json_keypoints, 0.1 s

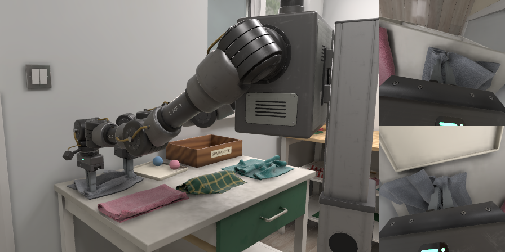R 677 -53 25, 0 0 -100, -100 7 0, 7. L 677 141 27, -4 1 -100, 96 -28 -4, 7. Base. Camera -159 886 410, 50 -85 -15, -86 -51 0
{"right": {"points": [676.4, -52.9, 145.5, 690.1, -53.5, 25.5, 663.5, -51.6, 25.4]}, "left": {"points": [681.0, 139.2, 146.4, 689.4, 137.0, 26.0, 663.7, 144.4, 27.0]}, "base": [0.0, 0.0, 0.000]}

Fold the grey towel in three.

{"right": {"points": [674.4, -53.8, 151.2, 686.2, -54.1, 31.4, 666.2, -52.5, 31.1]}, "left": {"points": [678.7, 139.8, 152.3, 686.1, 138.0, 32.1, 666.9, 143.5, 32.5]}}
